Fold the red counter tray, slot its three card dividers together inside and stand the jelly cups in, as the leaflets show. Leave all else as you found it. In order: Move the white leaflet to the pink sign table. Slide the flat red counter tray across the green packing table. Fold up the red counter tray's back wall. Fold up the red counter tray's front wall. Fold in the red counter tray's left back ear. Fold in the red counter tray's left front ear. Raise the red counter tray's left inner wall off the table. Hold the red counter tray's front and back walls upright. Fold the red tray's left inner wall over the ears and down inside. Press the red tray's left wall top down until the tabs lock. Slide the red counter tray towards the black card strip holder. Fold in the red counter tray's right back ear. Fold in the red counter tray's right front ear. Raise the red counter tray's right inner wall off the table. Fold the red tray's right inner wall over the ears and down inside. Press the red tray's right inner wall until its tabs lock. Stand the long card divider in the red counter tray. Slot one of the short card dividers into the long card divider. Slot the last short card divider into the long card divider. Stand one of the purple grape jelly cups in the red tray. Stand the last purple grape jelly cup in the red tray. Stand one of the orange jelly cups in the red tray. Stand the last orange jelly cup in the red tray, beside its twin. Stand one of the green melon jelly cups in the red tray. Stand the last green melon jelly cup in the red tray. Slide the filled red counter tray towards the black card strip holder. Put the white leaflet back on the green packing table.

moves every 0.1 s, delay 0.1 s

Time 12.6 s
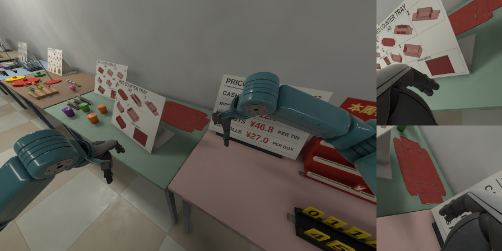C540 R530579336500600500492500600096t515488623i521606624m504606625e600554294 L436597315500600501509501400096t515512623i521394624m504394625e386587255

hold
R500498500 L500498500
R500492499e497500499 L500492500e502495499
R500485499e495497497 L500485499e504488497
R500479499e494492495 L500479499e504482496
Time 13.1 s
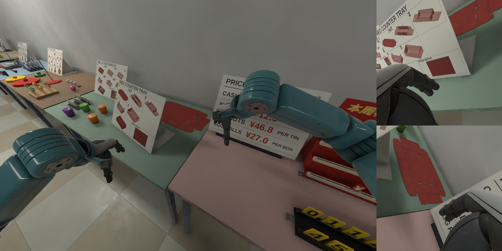C540 R530579337500600500492500600096t515488623i521606624m504606625e599556295 L435596315500600501509501400096t515512623i521394624m504394625e386587255

R500475499501500500500e494487496 L500475499e505480498
R500474500e494485496 L500474500e505479499
R500475500e495484496 L500475500501500500500e504478498
R500477500e495483496 L500477500e503479497
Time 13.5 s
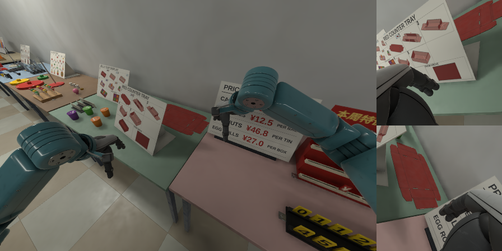C540 R530577340500600501492499600096t515488623i521606624m504606625e596559296 L435595319500600501509501400096t515512623i521394624m504394625e388587258

R500480500e496484496 L500480500500500500500e503480497
R500481500e496484496 L500480501e503480497
R500480500e496483496 L501480500e503479497
R500479500e496483496 L500479500e503479497
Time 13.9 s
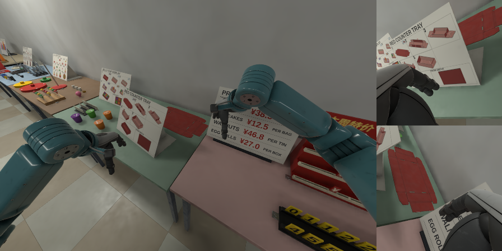C540 R529577343500600501492499600096t515488623i521606624m504606625e595561298 L435595322500600501509501400096t515512623i521394624m504394625e389588260

R500478501e496483496 L500479500e503480497
R500479501e495484496 L500479501e503480497
R500480500e495484496 L500479500e503479497
R500480500e495484497 L500479500e503480497
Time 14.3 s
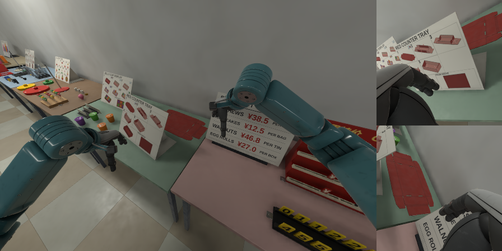C540 R529578346500600501492499600096t515488623i521606624m504606625e593563299 L435596324500600501509501400096t515512623i521394624m504394625e390588261

R500481500499500500500e494486497 L500481500e503481497
R500487501e495490495 L500487500e503484494
R500494501e495497496 L500494500e503491495
Re497502498
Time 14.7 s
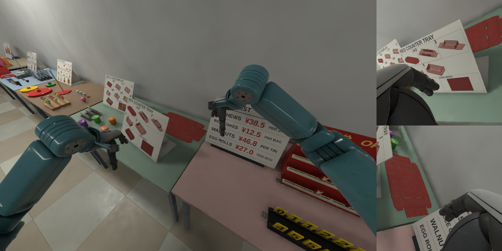C540 R529580348500600500492500600096t515488623i521606624m504606625e590567299 L435598326500600501509501400096t515512623i521394624m504394625e391590261

hold
L500499501
hold
hold
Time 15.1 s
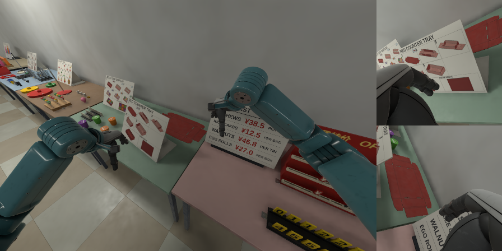C540 R529580348500600500492500600096t515488623i521606624m504606625e590568299 L435598326500600501509501400096t515512623i521394624m504394625e391590261

B500501500
B502504498
B505510495
B509516493
B513522490
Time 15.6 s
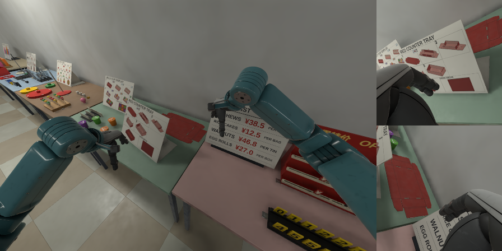C540 R529580348500600500492500600096t515488623i521606624m504606625e589568299 L434598326500600501509501400096t515512623i521394624m504394625e390590262

B516528488
B518534485
B521539483
B524543480
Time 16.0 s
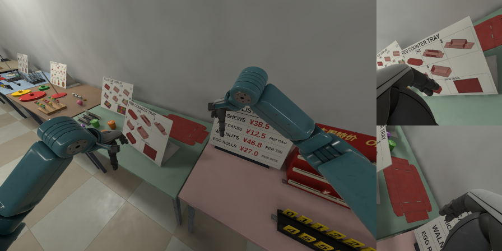C540 R529580348500600500492500600096t515488623i521606624m504606625e590568299 L434598326500600501509501400096t515512623i521394624m504394625e391590261

B527547478
B529551477
B531555476
B532557475
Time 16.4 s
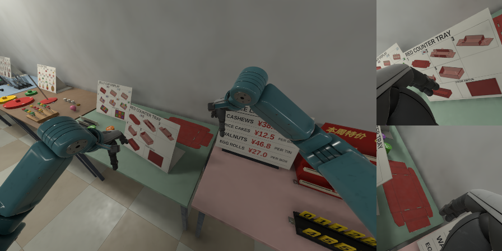C540 R529580348500600500492500600096t515488623i521606624m504606625e590568299 L435598326500600501509501400096t515512623i521394624m504394625e391590261

B533559473
B534561472
B535562472
B536562472
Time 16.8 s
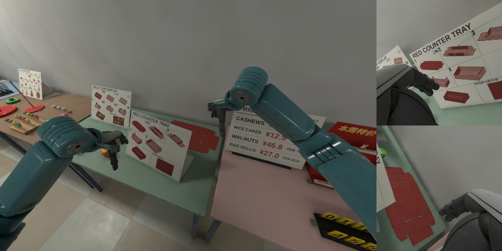C540 R529580348500600500492500600096t515488623i521606624m504606625e587568300 L435598326500600501509501400096t515512623i521394624m504394625e388590264

B535561472
B534560473
B534559474
B533557474
